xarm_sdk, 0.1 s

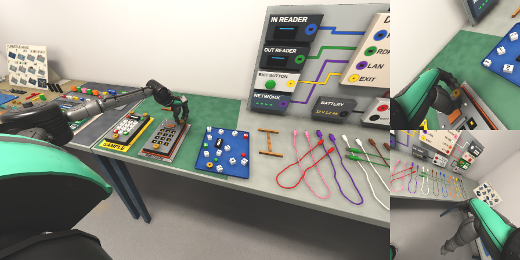R 289 -398 363, -1 1 -100, 94 -34 -1, 96, tips 15 -12 123, 21 106 124, 4 106 125, -13 107 122, -28 104 102. L 571 443 57, -1 -1 -100, -100 -4 1, 27, tips 14 -26 124, 24 -68 125, 6 -69 125, -10 -43 59, -22 -41 52. Base. Camera 96 47 505, 64 43 -64, 54 -84 -3
right.set_servo_cartesian([288.6, -397.8, 362.6, -179.3, -0.2, 70.3])
right.set_gripper_position(850)
right.move_thumb(15.0, -12.0, 123.1)
right.move_index(21.1, 105.7, 124.2)
right.move_middle(4.0, 106.3, 125.3)
right.move_ring(-12.5, 106.7, 121.6)
right.move_little(-28.1, 104.4, 102.2)
left.set_servo_cartesian([570.7, 443.3, 56.9, 179.5, -0.5, -87.5])
left.set_gripper_position(240)
left.move_thumb(14.3, -26.2, 123.6)
left.move_index(24.1, -67.8, 125.4)
left.move_middle(6.2, -68.8, 125.1)
left.move_ring(-10.4, -42.5, 58.5)
left.move_little(-22.2, -40.8, 52.1)
base.move(0.0, 0.0, 0.0)

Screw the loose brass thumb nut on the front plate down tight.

right.set_servo_cartesian([288.7, -398.0, 362.4, -179.4, -0.2, 70.3])
left.set_servo_cartesian([572.2, 443.0, 56.6, 179.4, -0.5, -64.5])
left.set_gripper_position(242)
left.move_thumb(15.2, -25.4, 124.2)
left.move_index(24.1, -68.0, 125.6)
left.move_middle(6.2, -68.1, 125.2)
left.move_ring(-10.4, -40.5, 64.5)
left.move_little(-21.2, -38.8, 58.1)
base.move(-0.1, 0.0, 0.0)
